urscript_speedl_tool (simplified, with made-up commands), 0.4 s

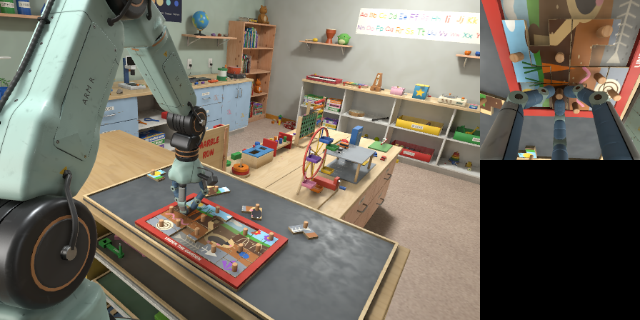R -108 467 754, 1 100 4, -92 3 -39, 17, tips 0 -18 147, 14 7 146, -14 8 146. Base. Camera 511, 3 39 92, 100 -8 0

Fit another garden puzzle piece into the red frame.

speedl(in_tool([-0.016, 0.001, -0.054, 0.00, 0.00, 0.04]), a=5)
rq_move(193)
set_thumb([0.000, 0.003, 0.000])
set_index([0.000, 0.000, 0.000])
set_middle([0.002, -0.001, 0.000])
set_base([0.000, 0.000, 0.000])
